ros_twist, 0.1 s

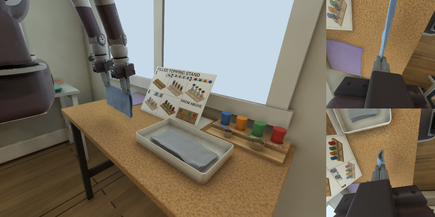R 461 99 191, 12 -1 -99, -99 0 -12, 5. L 464 291 193, 12 1 -99, -99 0 -12, 5. Base. Camera 70 -523 393, 66 65 -37, 70 -71 2

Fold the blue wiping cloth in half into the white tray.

right_twist: {linear: {x: 0.029, y: -0.093, z: 0.002}, angular: {x: 0.00, y: 0.00, z: 0.00}}
right_gripper: {position: 0.005}
left_twist: {linear: {x: 0.038, y: -0.093, z: 0.002}, angular: {x: 0.00, y: 0.00, z: 0.00}}
left_gripper: {position: 0.004}
cmd_vel: {linear: {x: 0.000, y: 0.000}, angular: {z: 0.00}}
